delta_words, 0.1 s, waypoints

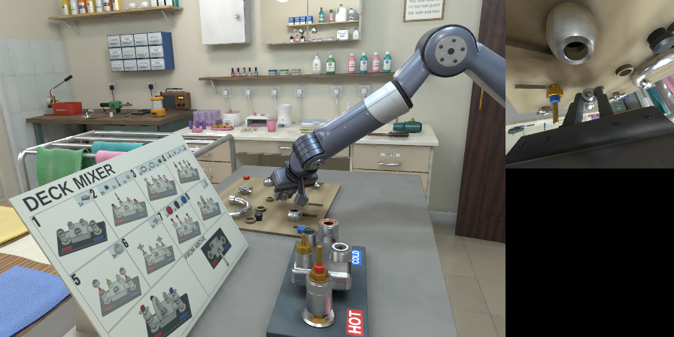R 70 374 996, -24 71 66, -94 0 -34, 26. Base. Camera 416, -1 28 96, 100 4 0

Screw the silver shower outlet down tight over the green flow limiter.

R right 10 up 50 near 80 tipnear 23 cw 6 tipright 7 close 24 B500500500
